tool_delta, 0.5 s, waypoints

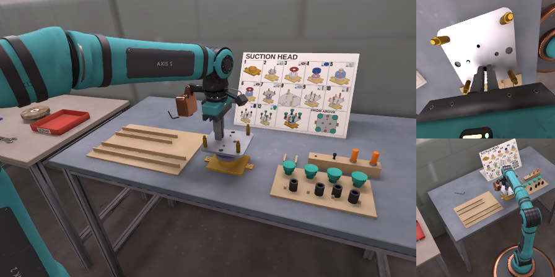R 4 389 678, 0 100 0, -44 0 -90, 8. Camera 1315, -4 51 86, 100 8 0

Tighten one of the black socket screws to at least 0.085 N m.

R501500500499500642492
